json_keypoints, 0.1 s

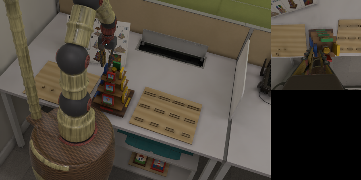R 468 174 296, -2 0 -100, 30 -96 0, 22. Base. Camera -556 -586 1454, 60 33 -73, 56 -82 9
{"arm": {"points": [469.7, 174.4, 415.5, 461.5, 194.4, 295.6, 474.0, 154.3, 295.4]}, "base": [0.0, 0.0, 0.000]}

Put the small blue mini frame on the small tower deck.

{"arm": {"points": [466.7, 165.3, 459.0, 452.5, 204.2, 339.1, 476.8, 125.9, 338.9]}}
